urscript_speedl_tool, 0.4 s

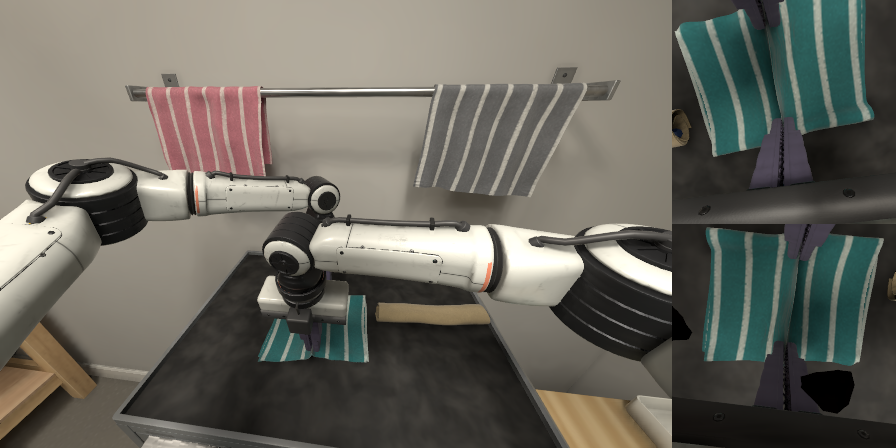R -44 403 274, 2 99 17, 99 0 -11, 3. L -30 408 398, 0 100 0, -99 0 12, 2. Base. Head 15 28. Camera 1399, 0 47 88, 100 0 0

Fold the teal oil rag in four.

speedl(in_tool([0.020, 0.006, -0.118, 0.02, 0.00, -0.06]), a=5) # right
rq_move(248) # right
speedl(in_tool([0.002, -0.002, -0.121, 0.01, 0.00, -0.07]), a=5) # left
rq_move(248) # left
set_base([0.000, 0.000, 0.000])
set_head([0.00, 0.00])
